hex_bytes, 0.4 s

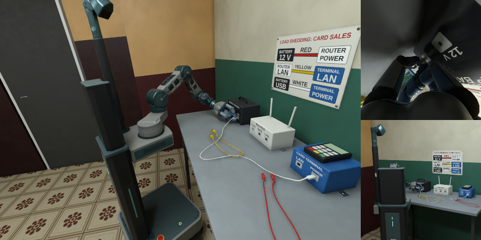R 329 445 1028, 69 40 -60, 27 -92 -30, 1, tips 0 -16 161, -23 0 97, 0 4 151, 15 0 128. Base. Camera 497, -4 39 92, 99 10 0

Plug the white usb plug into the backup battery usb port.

84C80D8267F17FC802FFF80084B7AE800800800800800800800800800800800800
